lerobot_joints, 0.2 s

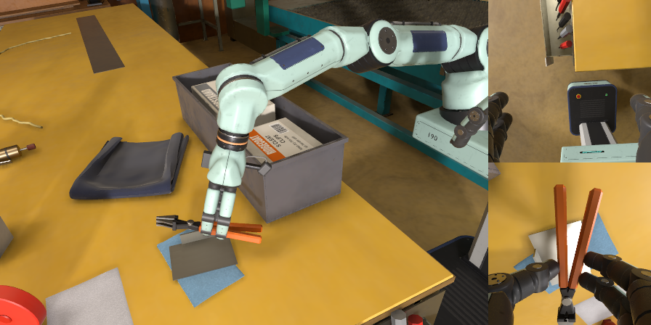R joints -10 74 7 26 -51 78 -69, 888 -94 95, 33 5 -94, 43 88 19, 27, tips 0 -25 175, 15 27 178, -15 23 178. L joints -17 11 -1 104 -45 85 89, 493 201 276, 0 0 -100, 0 -100 0, 152, tips 0 92 177, 15 -91 178, -15 -91 178. Torso joints 529. Camera 1013 456 611, -29 -78 -56, -91 40 -9
{"right_j1.pos": -9.7, "right_j2.pos": 73.5, "right_j3.pos": 6.9, "right_j4.pos": 26.3, "right_j5.pos": -51.1, "right_j6.pos": 78.2, "right_j7.pos": -68.8, "right_grip.pos": 18, "right_thumb_x.pos": 0.0, "right_thumb_y.pos": -24.7, "right_thumb_z.pos": 175.5, "right_index_x.pos": 15.2, "right_index_y.pos": 27.1, "right_index_z.pos": 177.5, "right_middle_x.pos": -15.2, "right_middle_y.pos": 23.0, "right_middle_z.pos": 177.8, "left_j1.pos": -17.4, "left_j2.pos": 10.8, "left_j3.pos": -1.4, "left_j4.pos": 104.2, "left_j5.pos": -44.8, "left_j6.pos": 85.2, "left_j7.pos": 88.7, "left_grip.pos": 100, "left_thumb_x.pos": 0.0, "left_thumb_y.pos": 92.1, "left_thumb_z.pos": 176.6, "left_index_x.pos": 15.2, "left_index_y.pos": -90.6, "left_index_z.pos": 178.0, "left_middle_x.pos": -15.2, "left_middle_y.pos": -90.6, "left_middle_z.pos": 178.0, "t1.pos": 528.5}

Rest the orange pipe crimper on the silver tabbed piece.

{"right_j1.pos": -8.5, "right_j2.pos": 76.0, "right_j3.pos": 8.0, "right_j4.pos": 25.7, "right_j5.pos": -50.4, "right_j6.pos": 73.7, "right_j7.pos": -70.9, "right_grip.pos": 8, "right_thumb_x.pos": 0.0, "right_thumb_y.pos": -8.5, "right_thumb_z.pos": 169.6, "right_index_x.pos": 15.2, "right_index_y.pos": 13.2, "right_index_z.pos": 173.4, "right_middle_x.pos": -15.2, "right_middle_y.pos": 9.4, "right_middle_z.pos": 173.4, "left_j1.pos": -17.3, "left_j2.pos": 10.8, "left_j3.pos": -1.4, "left_j4.pos": 104.3, "left_j5.pos": -44.7, "left_j6.pos": 85.2, "left_j7.pos": 88.7, "left_grip.pos": 100, "left_thumb_x.pos": 0.0, "left_thumb_y.pos": 92.1, "left_thumb_z.pos": 176.5, "left_index_x.pos": 15.2, "left_index_y.pos": -90.6, "left_index_z.pos": 178.0, "left_middle_x.pos": -15.2, "left_middle_y.pos": -90.6, "left_middle_z.pos": 178.0, "t1.pos": 528.9}
